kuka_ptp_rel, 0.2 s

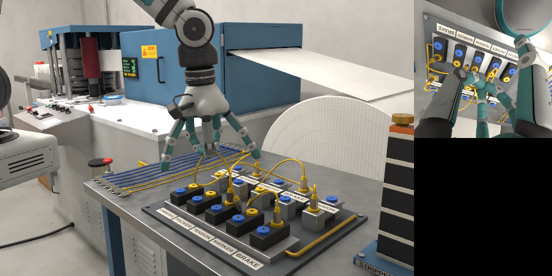R joints 59 13 118 3 45 -99, 304 -394 967, 6 -3 -100, 79 61 3, 0, tips 0 -8 134, 89 -29 145, 5 4 136, -5 4 135, -94 -31 143. Torso joints 654. Base. Camera -289 -756 1189, 82 50 -26, 51 -86 -3

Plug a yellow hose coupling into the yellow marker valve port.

PTP_REL {A1 -1.33, A2 -1.64, A3 -2.96, A4 -1.21, A5 5.51, A6 1.40}
SET_thumb({thumb_x 0.0, thumb_y 0.5, thumb_z -1.1})
SET_ring({ring_x 1.0, ring_y -1.0, ring_z -1.1})
SET_little({little_x 1.0, little_y 0.3, little_z 0.5})
